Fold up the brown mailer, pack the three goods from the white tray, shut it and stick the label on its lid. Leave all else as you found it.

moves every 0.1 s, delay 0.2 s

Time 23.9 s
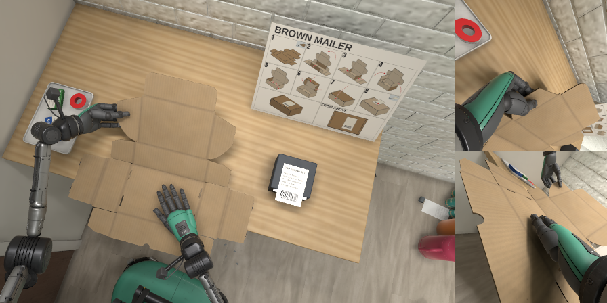C575 R460766266487596527456471585032t556604575i527645595m505656599r482646596l460622586e514735158 L423721337598518507517437424000t515460624i521447625m504447625r487448622l472448610e364730234

Ri499496505m499491510r500492508l500501498 L489483463527512487500t503484493r501506497l502502499
Rm499491511r500492508 L489486462527513488500
Rm498490511 L489490460528513489500
Rm498492509 L490494459528513491500
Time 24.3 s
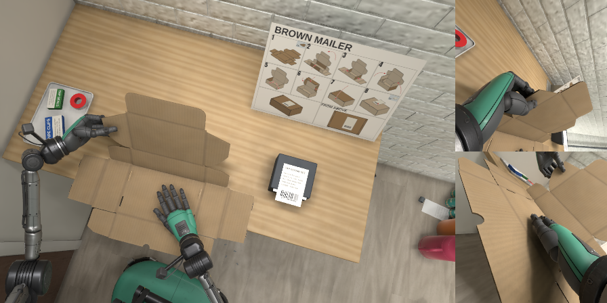C575 R459766266487596527456471585031t556604575i527644597m505655600r483645597l460622587e513735158 L419712321600498495494470405000t515461624i521448625m504447625r487448623l473449609e363739219

Rm498491509 L490500458528514492500t504483494i499505498m501503499l501500500
Ri498496504m498492508l500503497 L490505457528514494500e500506484
L490511457529513495500e495504485
Rm498490510 L490516457529512496500i500504498l499500500e489502486
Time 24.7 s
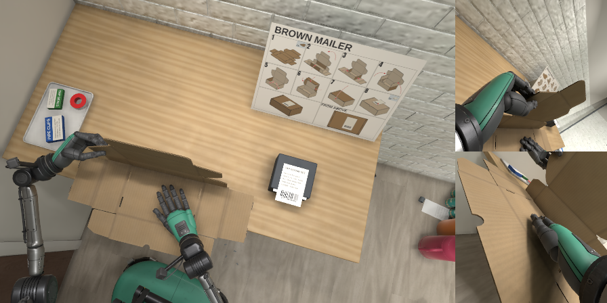C575 R459766266487595527456470585030t556604575i527643597m505654601r483644598l460622587e514735158 L414711303596492474475513404000t515461624i521448625m504447625r487448622l473449609e366743210

Rr500493507 L491523459529510496500e493502486
Ri498497504l500499500 L492528462529507496500e495503487
Rm498490510 L493527470524504496500i499502499e494502488
Rr500494507l500499501 L495522479517503497500e495501492
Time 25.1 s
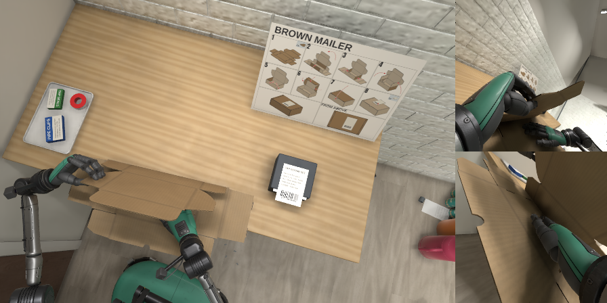C575 R459766266487596527456470585030t556604575i527643597m505654601r483644598l460624584e514735158 L409717287592499460466549420000t515462624i521449624m504447625r487447623l473449609e363743205

Ri498497503 L498512491508502499500
Rr500494506 L501502501499501501500
Ri498498502r500495505 L504490514487500503500t505481493r502509496
Ri498497503m498489510 L507480526477499505500
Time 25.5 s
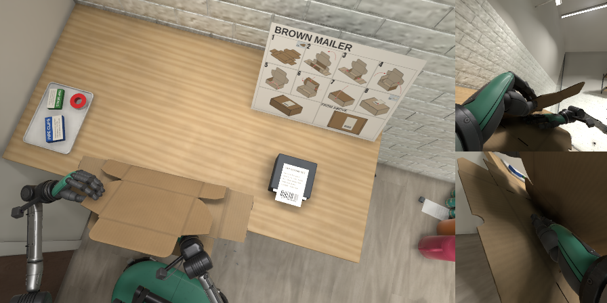C575 R459766266487595527456470585030t556604575i527643597m505654601r482645598l460623585e514735158 L407725277591506458467571438000t515462625i520448624m504447625r487446623l473448609e362744202

Rm498489511r500494506 L509476535471497506500
Ri499497503 L510476540468494505500
L511480543468490505500
L512485545468488505500
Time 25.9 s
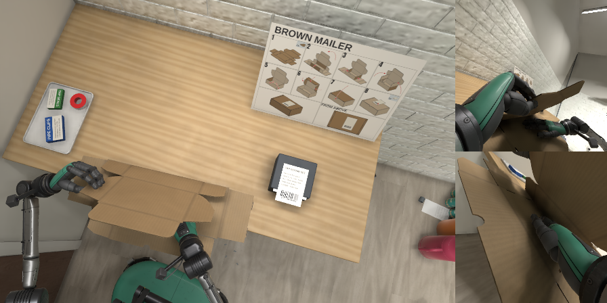C575 R459766266487596527456471585030t556604575i526643597m504654601r482644598l460623585e513735158 L410717287591499460465546419000t516462624i520448624m505447625r488447622l473448609e358742206

L512489547469486505500
Rm498488512r500495505 L511492546471486505500
L508494531480490504500
hold
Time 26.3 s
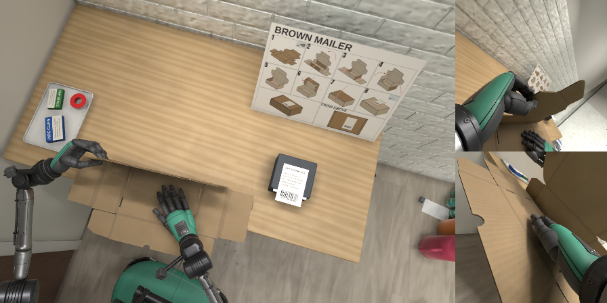C575 R459766266488596527456470585030t556604575i527643597m504654601r482644598l460623585e514735158 L415711306597492477477504403000t516461624i520447625m505447625r488448622l473448609e352738214

L500496504
hold
hold
L500497501
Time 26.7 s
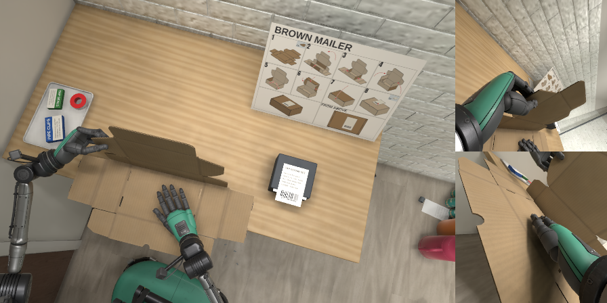C575 R459766266487595527456470585030t556604575i527643597m504654601r482644598l460623585e514735158 L416710312598492483483492402000t515460624i520447625m504447625r488448622l472448609e351737215

Rm498487513 L500499502t503487495i500503499m500503498r501506497
L501501507495498502500t501495499i500501500m500501500r500502499
Rr500495505 L503502514491496503500t500501500i500499500m500499500r500499500l500499500
L504501518489495504500i500499500m500499500r500499500
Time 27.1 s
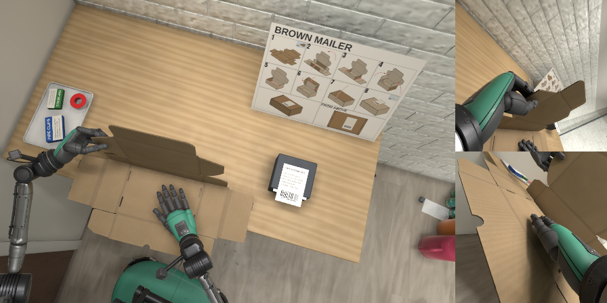C575 R459766266487595527456470585030t556604575i527643597m504654601r482645598l460623585e514735158 L416710312598492484483491402000t515461624i520447625m504447625r488448622l472448609e350736216

Rm498487513 L504503519488495504500t501501500i500498500m500498500r500498500l500498500
Rr501495505 L502505518488495504500t501502500i500497500m500497500r500497500l500497500
Rm498486513r501495506 L499505518490495504500t501505500i500495500m500494500r500494500l500494500
Ri499497504m498487513 L490504516492496503500t500510500i500489500m500489500r501492499l500487500
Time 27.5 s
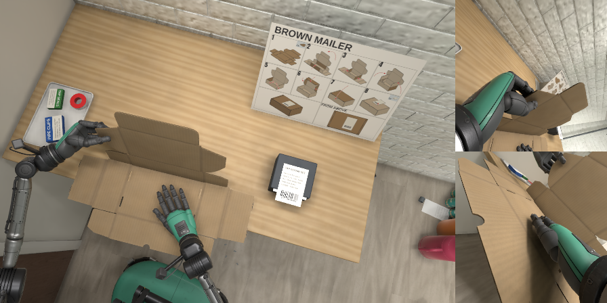C575 R459766266487596527456471585030t556604575i526643597m504654601r482644598l460623585e513735158 L418711320600495492491475404003t515463625i520445625m504445625r488446622l472447609e347732221

Rm498486513r500496505 L479503515495498502500t500514500i500485500m500485500r500488499l500483500
Ri499498503 L471503514496499502500t500517500i500482500m500484500r500486500l501485500
L470502514t500514500i501486500m500487500r499483500l500487500
Ri499499502r501497504 L480502509499499501500i501493500l500490500
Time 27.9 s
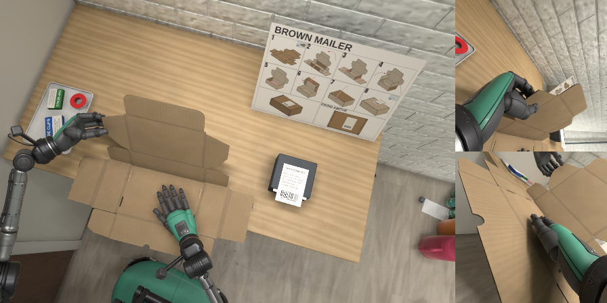C575 R459766266487596527456470585030t556604575i527643597m504654602r482645598l460623585e514735158 L412713326600498496496465406029t515475625i520431625m504431625r488435621l472431610e344728225

hold
Ri500498502 Lt500501500r500498500
hold
Ri500498503m498486513r500497503
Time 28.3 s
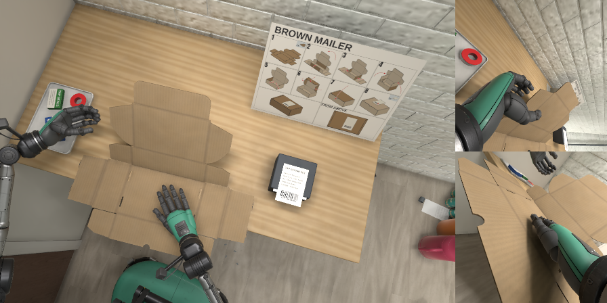C575 R459766266487595527456470585030t556604575i526643597m504654601r482645598l460623585e514735158 L405713329600500497497464407050t515486625i521421625m504421625r487421621l472419610e343727226

Ri500499501m498486513r500496504
Rr500497502 L501501502
Ri500499500
L501501502
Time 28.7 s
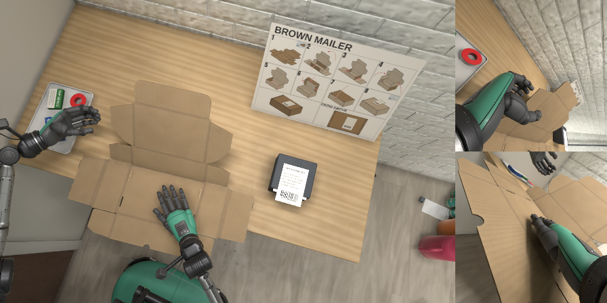C575 R459766266488595527456470585030t556604575i527643598m504653602r483644599l460623585e513735158 L405713329600500497497464407050t515486625i521421625m504421625r487420622l472419610e343727226

Ri500498501r500498501
Rr500498501
Rr500498500
Ri500500501r500499499 L498504499502503504500t500495500i500505500m500505500r500505500l500503500
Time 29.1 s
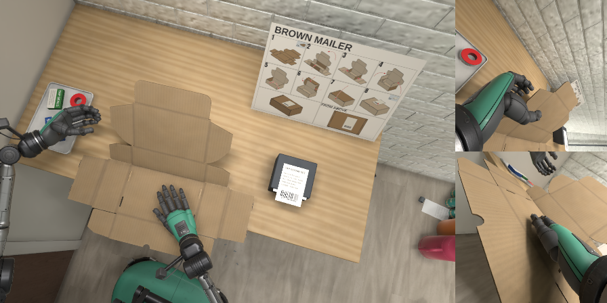C575 R459766266488595527456470585029t556604575i527643597m504653602r483644599l460623585e513735158 L405713329600500497497464407050t515486625i521421625m504421625r487420622l472419610e343727226

Rr500500498 L494510495507508514500
Rr500498500 L490515492512513521500t500498500i500501500m500501500l500504500
Ri500498503 L488516491514515524500t500493499i500503500m500501500
Rm498485515r500498501 L488516490514515525500t500498500i500501500
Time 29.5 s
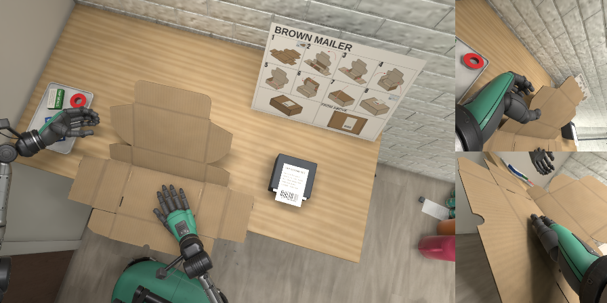C575 R459766266488596527456471585031t556604575i527644596m504654600r482645596l460623585e513735158 L403717327598517488493472404042t515482625i521425625m504425625r487425622l472422610e341724227

Rm498484515 L489515488513515525500t501492499i500504500m500503500
Ri500497503 L490515487513515525500t500502500i500500501m500501500
Ri499496503m498484516r500499502 L491515487514515525500i500499500
Ri500497502m498484516 L490515487514515524500m500499500
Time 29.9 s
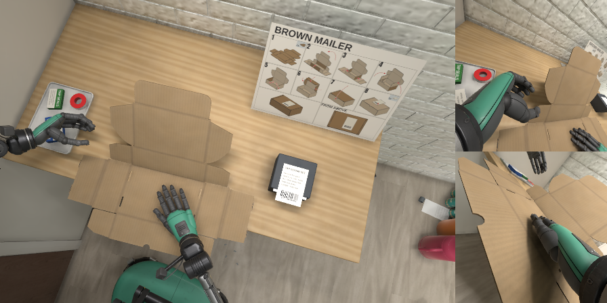C575 R459766266487596527456471585030t556604575i527644597m505654601r483644596l460623585e514735158 L397726321581554476479488403035t515476624i521427625m504427625r487425622l472423610e335719229

Rm498483516r500499502 L491515487513515524500e484485497
Ri500498502r500499503 L495517492512513522500
Ri500499502 L502523500509510517500
Rr500497504 L512528507506506510500
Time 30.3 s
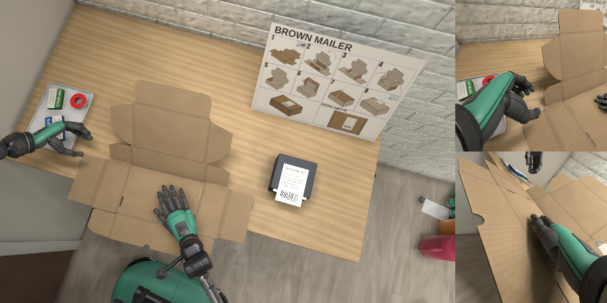C575 R459766266487596527457471585030t556604575i527643596m505654601r483644597l460623585e513735158 L392733316552582476462497407040t515480624i521426625m504426625r487425622l472423610e329713228

Ri500498503m497484514r500498503 L522528510
L529522506500501501500
Rm497483515r499499502 L532513499
L528505492501500501500
